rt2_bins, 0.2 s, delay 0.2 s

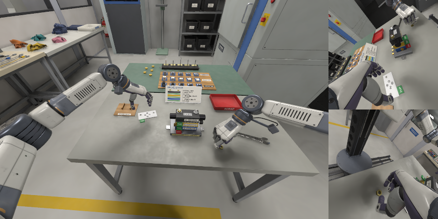R 427 -285 20, 0 0 -100, -41 91 0, 16, tips 17 25 107, 17 69 108, 7 44 74, -10 40 66, -21 40 59. L 622 94 110, 0 0 -100, -33 94 0, 70, tips 15 -4 125, 21 -90 126, 4 -90 125, -12 -90 122, -27 -91 109. Base. Head -2 43. Camera 133 -4 533, 73 -3 -68, -4 -100 0

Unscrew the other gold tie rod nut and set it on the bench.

0 128 128 157 128 128 119 211 128 128 128 128 128 128 128 128 128 128 128 128 128 128 128 128 128 128 128 128 128 68 128 128 128 128 128 128 128 128 128 128 128 128 128 128 128 128 128 128 128 128
